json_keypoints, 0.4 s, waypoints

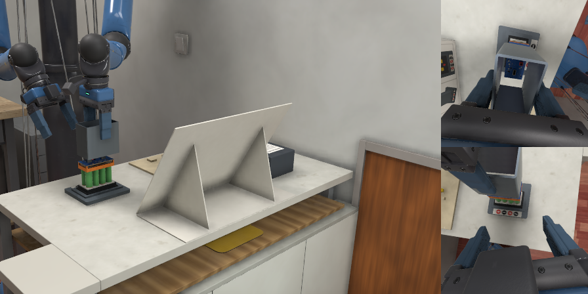R 512 -32 174, 39 37 -84, 68 -73 0, 94. L 579 62 179, -1 1 -100, -90 -43 1, 62. Base. Camera 1901 -62 562, -90 32 -31, 33 94 4
{"right": {"points": [464.9, -77.0, 274.6, 473.2, 9.3, 173.9, 551.1, -73.9, 173.5]}, "left": {"points": [579.7, 61.9, 298.9, 541.4, 44.7, 179.2, 615.7, 80.3, 178.6]}, "base": [0.0, 0.0, 0.000]}

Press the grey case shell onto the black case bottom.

{"right": {"points": [464.3, -76.2, 274.9, 472.7, 10.0, 174.2, 550.5, -73.2, 173.8]}, "left": {"points": [580.2, 55.3, 294.3, 546.6, 39.7, 174.5, 612.0, 71.0, 174.1]}, "base": [-0.1, 0.0, 0.000]}
